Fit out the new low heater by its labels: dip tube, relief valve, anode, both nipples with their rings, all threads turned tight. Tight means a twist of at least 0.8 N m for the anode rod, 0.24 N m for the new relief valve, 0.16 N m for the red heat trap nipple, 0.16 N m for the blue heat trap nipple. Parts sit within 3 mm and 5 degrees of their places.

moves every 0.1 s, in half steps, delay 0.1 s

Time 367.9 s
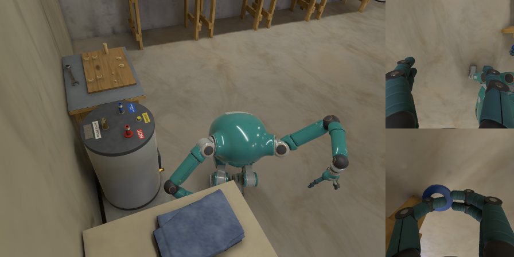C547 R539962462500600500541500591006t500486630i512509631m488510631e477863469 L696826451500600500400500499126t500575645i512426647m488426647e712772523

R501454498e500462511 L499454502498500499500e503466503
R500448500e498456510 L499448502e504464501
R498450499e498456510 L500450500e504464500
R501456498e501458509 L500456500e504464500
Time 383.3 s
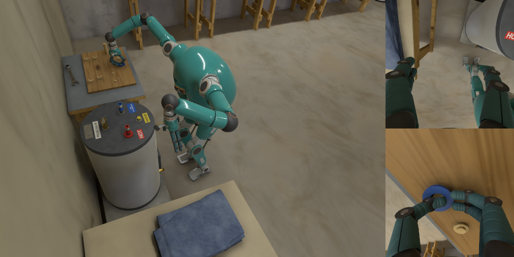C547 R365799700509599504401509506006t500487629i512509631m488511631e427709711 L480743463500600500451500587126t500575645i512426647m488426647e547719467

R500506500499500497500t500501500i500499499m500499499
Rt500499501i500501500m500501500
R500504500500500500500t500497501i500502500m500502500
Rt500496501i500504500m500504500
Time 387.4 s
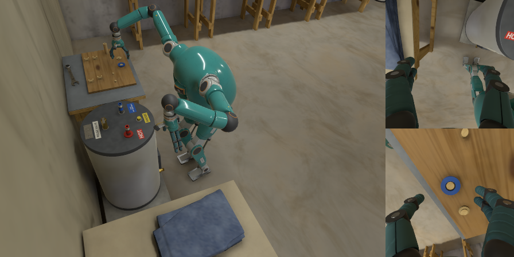C547 R371781699500600500400500506093t500442646i512553647m488553647e440697713 L480743463500600500451500587126t500575645i512426647m488426647e547719467

Rt500507500i500495500m500496500
Rt500508500i500495500m500496500
Rt500508500m500497500
Rt500498500m500498500
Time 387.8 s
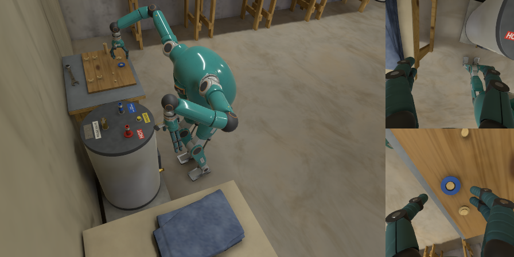C547 R371781699500600500400500506077t500451646i512545647m488546647e440697713 L480743463500600500451500587126t500575645i512426647m488426647e547719467

Rt500501500i500494500m500494500
Rt500503500i500499500m500498500
Rm500499500
Rt500504500i500499500m500498500
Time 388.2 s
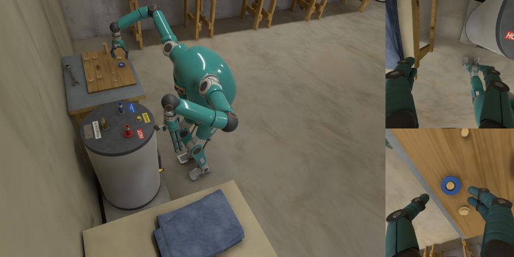C547 R371781699500600500400500506073t500453646i512543647m488543647e440697713 L480743463500600500451500587126t500575645i512426647m488426647e547719467

R500502500t500500499i500501500m500500499
R500508500t500501500i500501500m500501500
R500520500
R497532501
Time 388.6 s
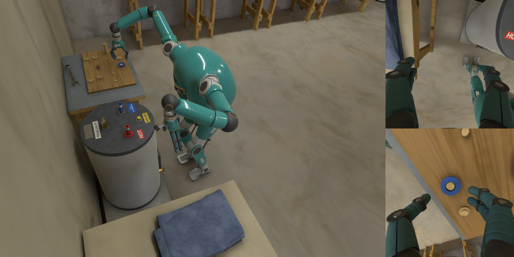C547 R371784699500600500400500506072t500454646i512543647m488544647e439697713 L480743463500600500451500587126t500575645i512426647m488426647e547719467

R497542501
R500546500
R500544500
R500536500
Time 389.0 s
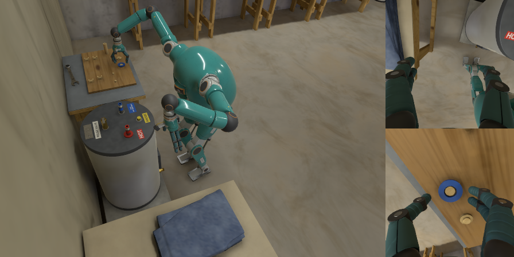C547 R371794700500600500400500506072t500455646i512543647m488544647e436700713 L480743463500600500451500587126t500575645i512426647m488426647e547719467

R500524500
R500510500
R500504500
hold
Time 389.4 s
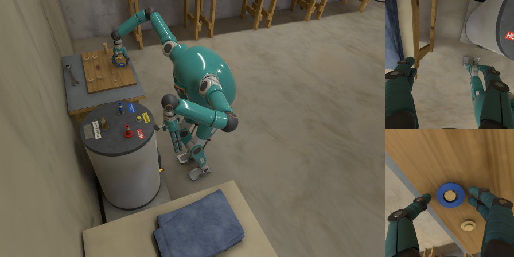C547 R371796700500600500400500506072t500455646i512543647m488544647e435701713 L480743463500600500451500587126t500575645i512426647m488426647e547719467

Rt500504500i500496500m500496500
Rt500512500i500488500m500488500
hold
Rt500512500i500488500m500488500
Rt500501500i500499500m500499500
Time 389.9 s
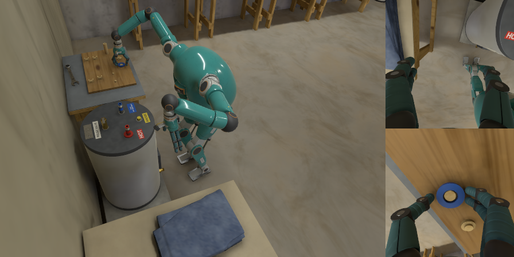C547 R371796700500600500400500506052t500465646i512534647m488534647e435701713 L480743463500600500451500587126t500575645i512426647m488426647e547719467

Rt500505499i500496499m500496499
Rt500510497i500494498m500493498
Rt500514497i500490498m500489498
Rt500513497
Rt500513497i500489498m500489498
hold
Rt500513497
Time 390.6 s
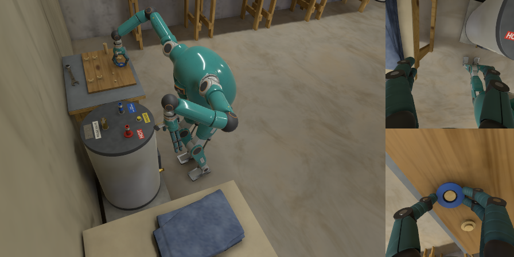C547 R371796700500600500400500506046t500468645i512531646m488531646e435701712 L480743463500600500451500587126t500575645i512426647m488426647e547719467

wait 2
R500494500500496500500
R500488500500490500500
R500472500500482500500
R501458498500476500500e519492507
R501446492500474500500
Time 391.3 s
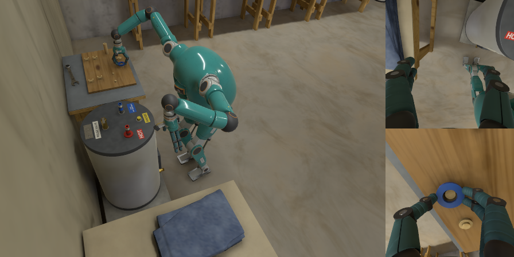C547 R371791699500600500400500496046t500468645i512531646m488531646e437700713 L480743463500600500451500587126t500575645i512426647m488426647e547719467

R504442480500472500500
R510442452500472500500
R515448420500472500500
R518462395500472500500
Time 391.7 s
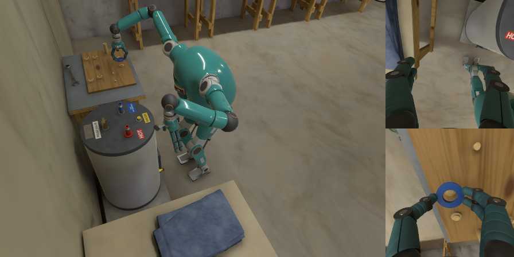C547 R373778689499600500404499472046t500468645i512531646m488531646e440697714 L480743463500600500451500587126t500575645i512426647m488426647e547719467

R520480385498472499500
R520492379499470497500
R520498379501470498500
R520500379500472500500
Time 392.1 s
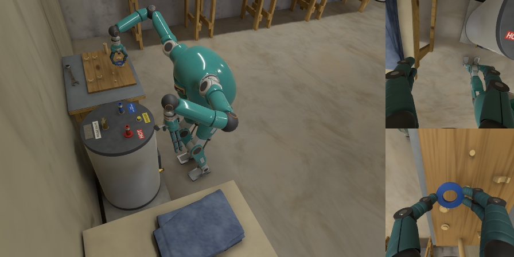C547 R377775663500600501413500451046t500468645i512531646m488531646e432702711 L480743463500600500451500587126t500575645i512426647m488426647e547719467

R521500377498472499500
R522502380498472499500
R522502380500472500500
R519500381500472500500e420558431
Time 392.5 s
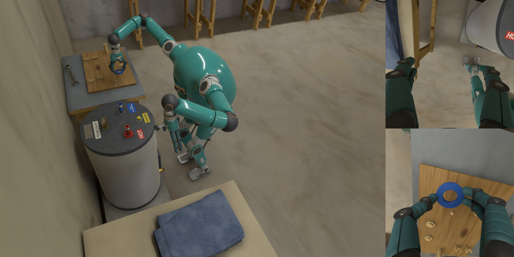C547 R382775636500600500425500434046t500468645i512531646m488531646e415716703 L480743463500600500451500587126t500575645i512426647m488426647e547719467

R520500379498472499500e424548416
R521500377498472499500
R522500380500472500500
R521500381500472500500
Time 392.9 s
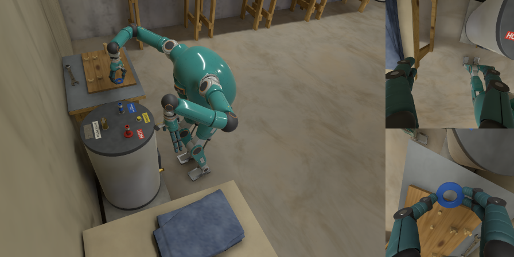C547 R386775612500600500439500421046t500468645i512531646m488531646e399726682 L480743463500600500451500587126t500575645i512426647m488426647e547719467

R522500380498472499500
R523500378498470499500
R521502381499470502500
R520506390499472502500
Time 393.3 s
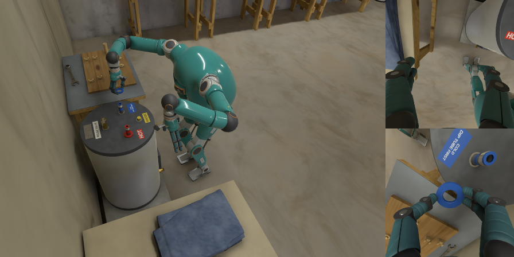C547 R391775582500600500461500408046t500468645i512531646m488531646e392732656 L480743463500600500451500587126t500575645i512426647m488426647e547719467

R516510405500474500500e498502409
R511506435500482500500
R506502468497490501500
R502500490497494501500
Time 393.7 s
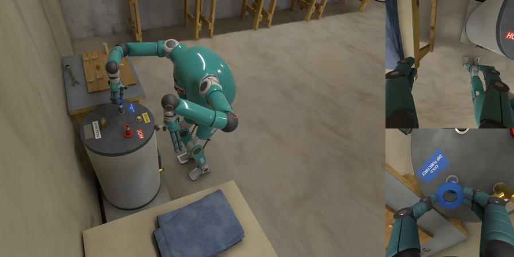C547 R393776568500600500474500404046t500468645i512531646m488531646e392732641 L480744463500600500451500587126t500575645i512426647m488426647e547719467

R501500498
hold
hold
hold
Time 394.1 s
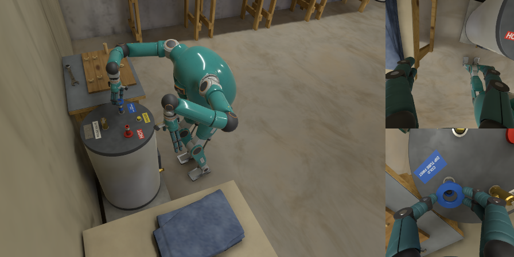C547 R394776567500600499476499403046t500468645i512531646m488531646e392732641 L480743463500600500451500587126t500575645i512426647m488426647e547719467

hold
R499502502500500496500
R497504501498500493500
R497506503497500492500
R497506503497500492500
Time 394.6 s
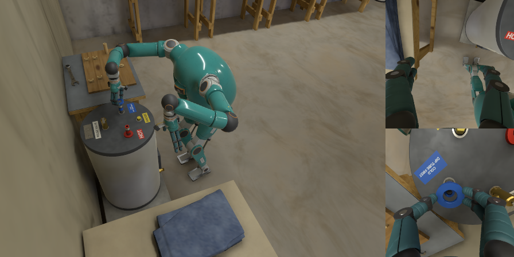C547 R394777567503600499476499403046t500468645i512531646m488531646e392733642 L480743463500600500451500587126t500575645i512426647m488426647e547719467

R499510502
R500516500
R500520500
R500522500
